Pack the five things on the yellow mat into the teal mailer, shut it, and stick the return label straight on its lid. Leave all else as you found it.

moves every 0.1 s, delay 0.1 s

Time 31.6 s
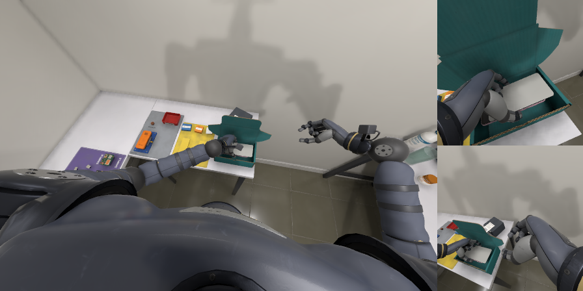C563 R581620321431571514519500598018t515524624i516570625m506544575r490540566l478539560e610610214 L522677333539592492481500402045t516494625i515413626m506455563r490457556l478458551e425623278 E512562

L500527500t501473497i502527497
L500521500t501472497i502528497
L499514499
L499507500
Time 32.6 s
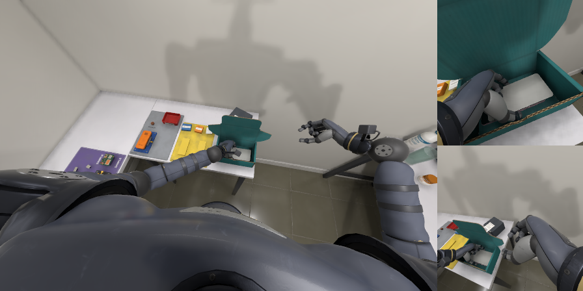C563 R581620321431571514519500598018t515524624i516570625m506544575r490540566l478539560e610610214 L522689333540591492481500402046t515495625i515412626m506455563r490457556l478458551e429625275 E512562

Lt500503500i500498500
Lt500503500i500497500
Lt500506500i500494500m500501503r500501502l500501501
Li500493500m500501507r500500504l501503503
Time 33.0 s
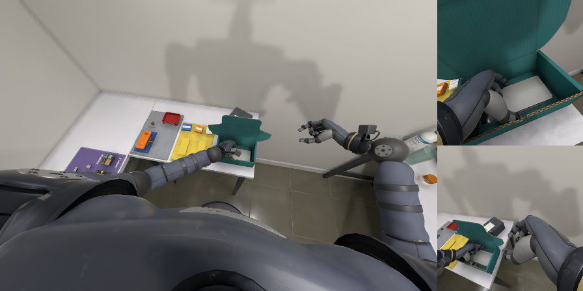C563 R581620321431571514519500598018t515524624i516570625m506544575r490540566l478539560e610610214 L522689333540591492481500402051t516498625i515409626m506455563r490457556l478458551e429625275 E512562

Lt499505500i500494499m500502507r500501504l500501504
L500496500i500498499m500500506r500503504l500501503
L499487500t499499500i500501500m500500505r500502507l501501506e493496506
L497476500t500492501i500506502m500499502r500501504l501501504
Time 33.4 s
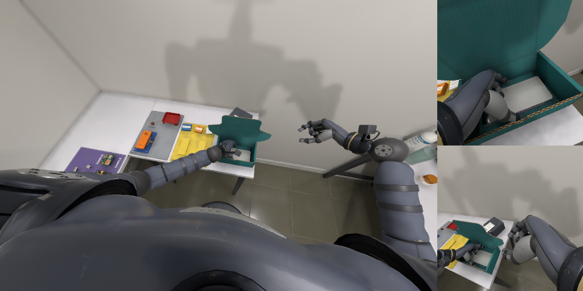C563 R581620321430571514519500598018t515524624i516570625m506544575r490540566l478539560e610610214 L522687333540592492481500402058t515503625i515403625m506457571r490459561l478460555e429625275 E512562

L494467501t500486501i500512502m500500498r500499499l501500500
L488462501t500486501i500512502r500500497
L479462500500500501500t500506499i500496498m500500502r500500502l500500502
L468469500500499502500i500491498m500500504r500501503l500500502
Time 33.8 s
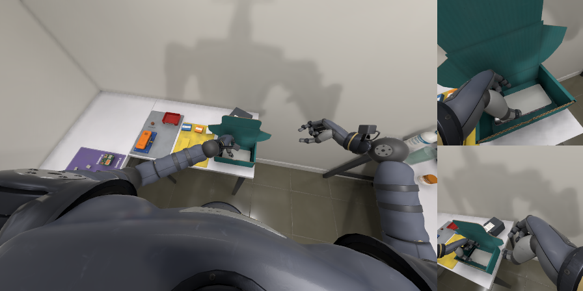C563 R581620321430571514519500598018t515524624i516570625m506544575r490540566l478539560e610610214 L518673333539592492481500402039t515490626i515415628m506457570r490459562l479461556e422622278 E512562

L458481500500498503500r500500502e463484499
L451491502500498503500r500500501l500500501e460481497
L449495505500498503500e460479495
L450497507500499503500e462476496
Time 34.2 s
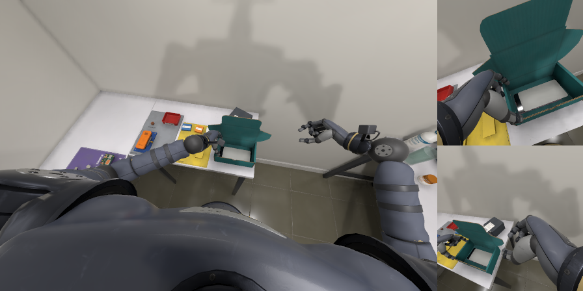C563 R581620321430571514519500598018t515524624i516570625m506544575r490540566l478539560e610610214 L499665334536593494484500401056t515502625i515405625m506456574r490460565l479461559e407616277 E512562

L451499510500499502500e465474496
L451501512500499501500e467473497
L450502513501499501500e469471497
L450502514
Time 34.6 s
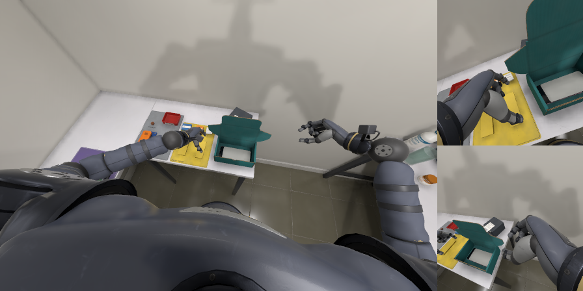C563 R581620321430571514519500598018t515524624i516570625m506544575r490540566l478539560e610610214 L477665339533594495485500401056t515502624i515405625m506456574r490460566l478461559e391604276 E512562

L451502514500499501500
L454503518
L459506526500500501500
L470509535500499502500
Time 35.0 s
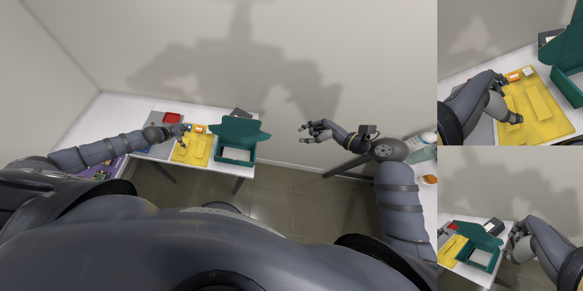C563 R581620321431571514519500598018t515524624i516570625m506544575r490540566l478539560e610610214 L456666346532595495486500401056t515502624i515405625m506456574r490460566l478461559e381592275 E512562

L483512543
L494513547500499501500
L498512547
L500510539501500502500
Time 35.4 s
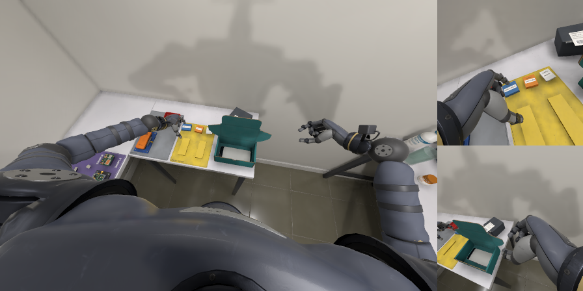C563 R581620321431571514519500598018t515524624i516570625m506544575r490540566l478539560e610610213 L449672365531595495487499401056t515502624i515405625m506456574r490460566l478461559e385592284 E512562

L500507528
L500505516500499501500
L500502508
L500501503
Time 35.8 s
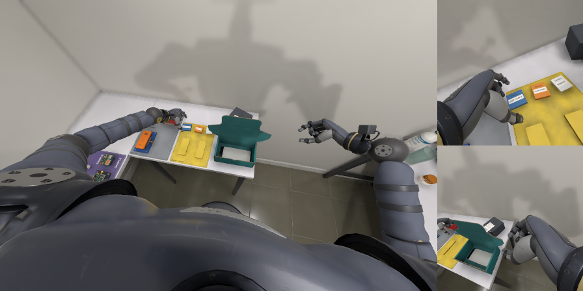C563 R581620321431571514519500598018t515524624i516570625m506544575r490540566l478539560e610610213 L449675376529596496488499401056t515502624i515405625m506456574r490460566l478461559e393594293 E512562

hold
hold
hold
L500506501t500496500i500505500
L501512504
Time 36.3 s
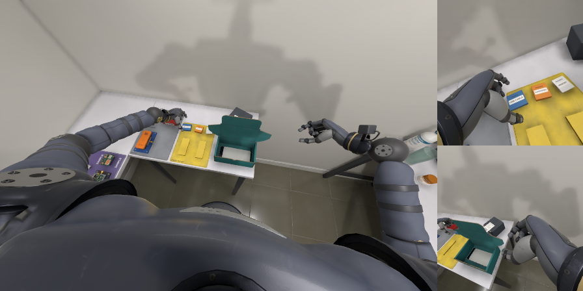C563 R581620321431571514519500598018t515524624i516570625m506544575r490540566l478539560e610610214 L449675377529596496488500401056t515502624i515405625m506456574r490460566l478461559e393594293 E512562

L502515505t500496500i500505500
L502516505t500496500i500505500
L501517504t500496500e510504507
L501516502t500496500e510504506
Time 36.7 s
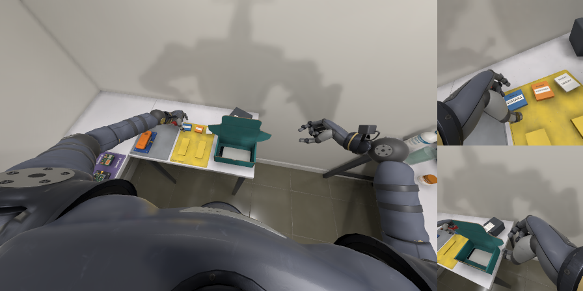C563 R581620321431571514519500598018t515524624i516570625m506544575r490540566l478539560e610610213 L450682379529596496488499401047t515496625i515412625m506456574r490460566l478461559e398597295 E512562

L500515501t500495500i500505500m500500499
L500514500t500498500i500501500m501500500
L499509500t500496500i500504500m500500499
Lt500501500i500498500m500500501
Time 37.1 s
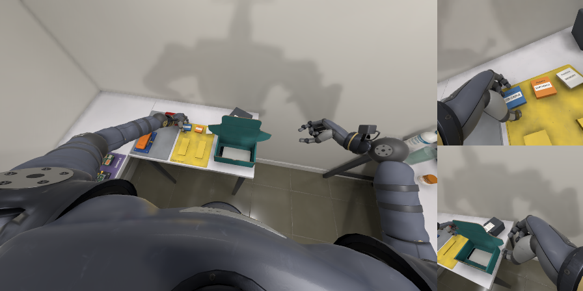C563 R581620321431571514519500598018t515524624i516570625m506544575r490540566l478539560e610610214 L450688379529596496488499401041t515492625i515416626m507456574r490460566l478461559e402599297 E512562

hold
hold
Lt500492500i500510500
Lt500489500i500512500
Lt500489500i500511500
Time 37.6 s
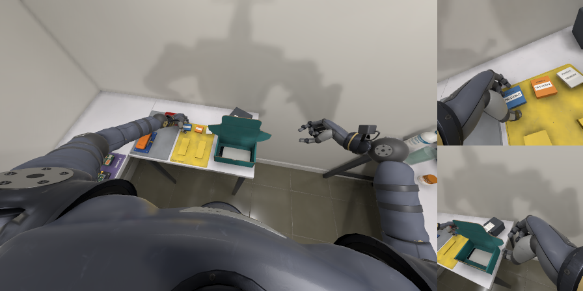C563 R581620321431571514519500598018t515524624i516570625m506544575r490540566l478539560e610610214 L450689379529596496488500401039t515491625i515417626m506456575r490460566l478461559e402599297 E512562

Lt500497500
Li500504499m500500499
Lt501495499i501508498m500500497r500500498l501500498
Lt501490498i501511498r500500497
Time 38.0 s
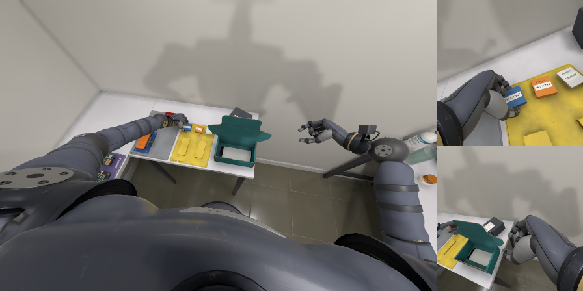C563 R581620321431571514519500598018t515524624i516570625m506544575r490540566l478539560e610610214 L450688379529596496488500401028t515484625i515426626m506456575r490460566l478461559e402599297 E512562

Li501509498m500500497l501500497
L500495500t500487498i501511498m500500497r500500497
L501487500m500500497r500500497l501500498
L501479498m500500497r500500497l500500498
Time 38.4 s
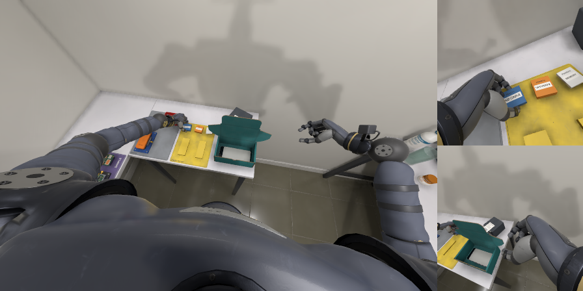C563 R581620321431571514519500598018t515524624i516570625m506544575r490540566l478539560e610610213 L450688379529596496488499401026t515483624i515427625m506456571r490460563l479461556e402599297 E512562

L502474494500501500500m500500497r500500497l500500498
L506470486500502500500
L511467475m500500497r500499497l500499498
L514472463500502500500
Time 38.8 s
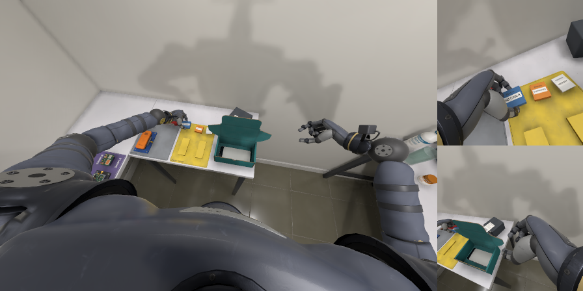C563 R581620321430571514519500598018t515524624i516570625m506544575r490540566l478539560e610610213 L451677376529596496487500401026t515483624i515427625m506456567r490460559l479461554e395596294 E512562

L517480455t501488498m500500497l500499498
L519486451
L521489450500502499500m500499498r499499499l500499499
L527490454
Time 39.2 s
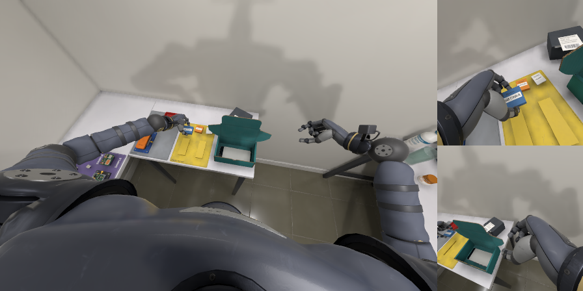C563 R581620321430571514519500598018t515524624i516570625m506544575r490540566l478539560e610610214 L458667358528596496485500401026t515483624i515427625m506456564r490459557l479459552e386594283 E512562

L536492461499502500500e504511491
L544494471r500498499e515519499
L550496481e526527504
L554499486500502500500e533530506
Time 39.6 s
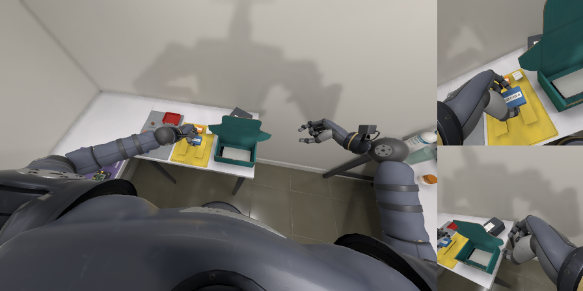C563 R581620321431571514519500598018t515524624i516570625m506544575r490540566l478539560e610610214 L473664341529596495483500401026t515483624i515427625m506455563r490458556l478459551e387599278 E512562

L555499488e538529507
L554500489e541528507
L554501491e544526507
L554503492500501500500
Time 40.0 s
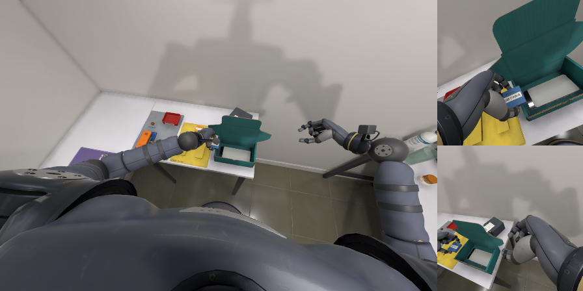C563 R581621321431571514519500598018t515524624i516570625m506544575r490540566l478539560e610610214 L497663335528596495481500402026t515483624i515427625m506455563r490457556l478459551e404612281 E512562

L554504493
L553506494
L552506495e548511505
L545505496e541506505
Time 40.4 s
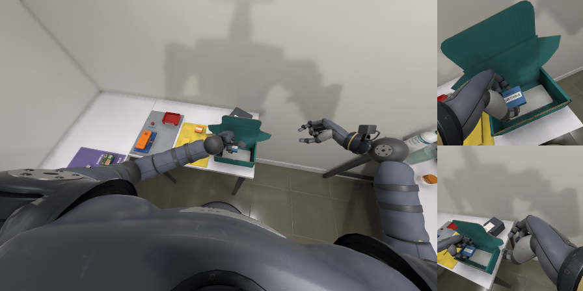C563 R581620321431571514519500598018t515524624i516570625m506544575r490540566l478539560e610610214 L520665331528596494480500402026t515483624i515427625m506455563r490457556l478459551e425621282 E512562

L534503497
L520502498
L508501498
hold
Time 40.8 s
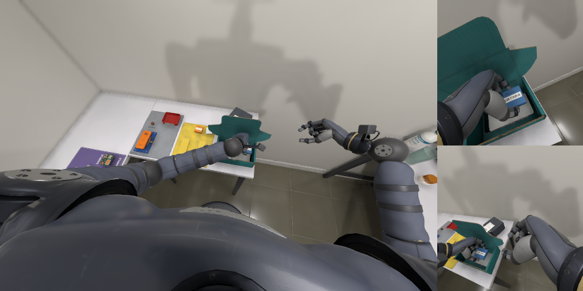C563 R581621321431571514519500598018t515524624i516570625m506544575r490540566l478539560e609610214 L536667330528596494480500402026t515483624i515427625m506455563r490457556l478459551e439623284 E512562

hold
hold
L500508500
L500517500
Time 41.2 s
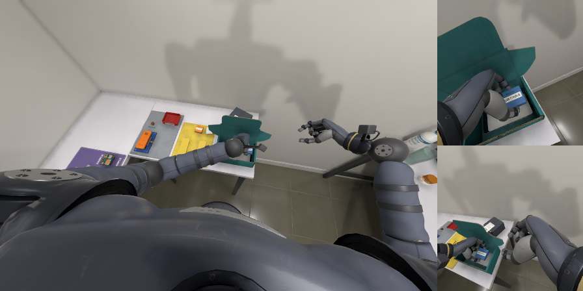C563 R581620321431571514519500598018t515524624i516570625m506544575r490540566l478539560e610610214 L536667330528596495481500402026t515483624i515427625m506455563r490457556l478459551e440623284 E512562

L499524500t502489498
L499528500
L500527500
L500522500
